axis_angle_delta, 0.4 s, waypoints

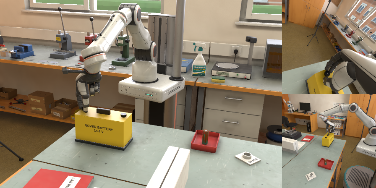R 645 35 156, 0 1 -100, -62 -78 -1, 25, tips 22 44 176, 34 90 178, 9 91 178, -14 61 80, -31 59 72. Base. Camera 1650 928 686, -81 -48 -33, -52 85 2

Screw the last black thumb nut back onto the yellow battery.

position: -0.1 -0.1 0.2; rotation: -0.01 -0.01 1.00 48.5; gripper: 2.7; thumb: 0.0 -0.1 0.0; index: 0.0 0.0 0.0; middle: 0.0 0.0 0.0; ring: 0.1 -0.3 0.8; little: 0.0 -0.3 0.7
base: 0.0 0.0 0.0
